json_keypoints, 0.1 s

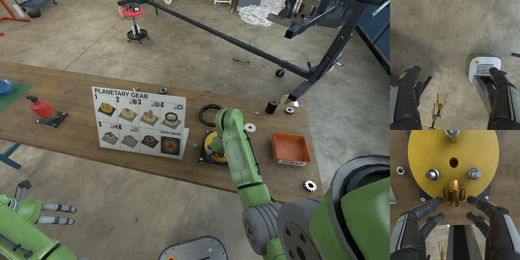R 435 -209 70, 0 0 -100, -44 -90 0, 46, tips 18 -31 147, 18 31 147, -18 31 146, -18 -31 146. L 315 426 127, 0 0 -100, 0 -100 0, 126, tips 18 74 147, 18 -74 147, -18 -74 147, -18 74 147. Base. Head -13 53. Camera 104 -16 755, 59 -14 -80, -23 -97 0
{"right": {"points": [435.1, -209.0, 190.0, 450.0, -179.4, 70.0, 421.0, -238.9, 70.0], "thumb": [18.5, -31.2, 146.9], "index": [18.4, 31.0, 147.0], "middle": [-18.4, 30.9, 146.4], "ring": [-18.4, -30.5, 146.4]}, "left": {"points": [315.1, 425.9, 247.2, 314.9, 352.8, 127.2, 315.0, 498.9, 127.2], "thumb": [18.4, 74.0, 146.6], "index": [18.4, -74.1, 146.5], "middle": [-18.4, -74.1, 146.5], "ring": [-18.4, 74.1, 146.5]}, "base": [0.0, 0.0, 0.000], "head": [-0.230, 0.919]}

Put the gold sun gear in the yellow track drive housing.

{"right": {"points": [437.9, -210.8, 190.6, 452.6, -181.1, 70.6, 423.6, -240.5, 70.6], "thumb": [18.5, -31.3, 146.9], "index": [18.4, 31.6, 147.0], "middle": [-18.4, 31.1, 146.3], "ring": [-18.4, -30.5, 146.5]}, "left": {"points": [315.4, 425.8, 247.1, 315.3, 352.8, 127.1, 315.4, 498.9, 127.1]}}
